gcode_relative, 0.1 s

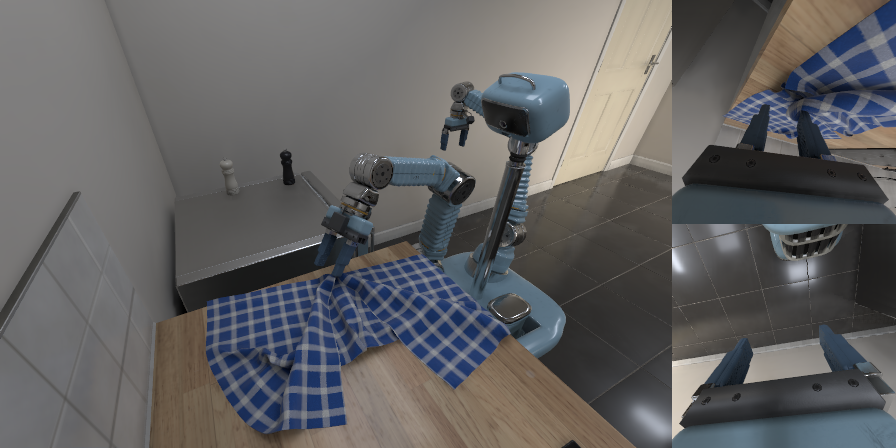R 424 -202 931, 0 0 -100, 0 100 0, 94. L -103 625 964, -23 58 -78, -91 -42 -4, 40. Camera -575 806 1405, 77 -33 -55, -41 -91 -4

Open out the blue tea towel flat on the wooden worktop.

T2 G91 G1 X2.5 Y3.0 Z7.3
